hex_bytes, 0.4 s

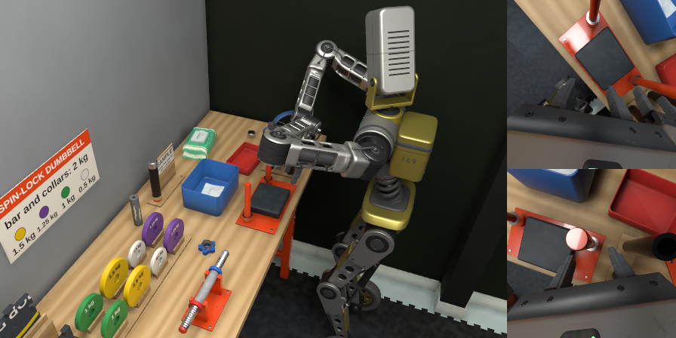R 112 1068 1419, -39 92 -6, -16 0 99, 61. L 155 1019 1272, -25 97 -7, -30 0 95, 58. Base. Camera 1183, 1 62 79, 100 -2 0

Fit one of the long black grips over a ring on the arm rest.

73D92E45F7656DD99E72D800800800800800800797800800800
